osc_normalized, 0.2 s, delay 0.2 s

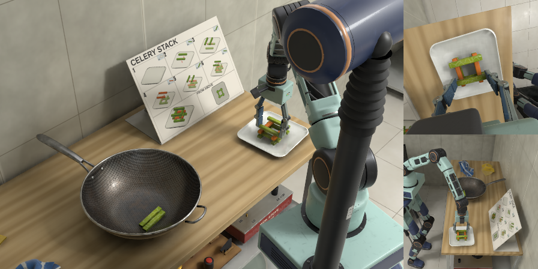R 531 -241 59, 0 1 -100, -96 -28 0, 80. Base. Camera -525 738 1204, 64 -43 -64, -56 -83 0

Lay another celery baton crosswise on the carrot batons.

[0.000, 0.000, 0.000, 0.000, 0.000, 0.000, -0.45, 0.000, 0.000, 0.000]
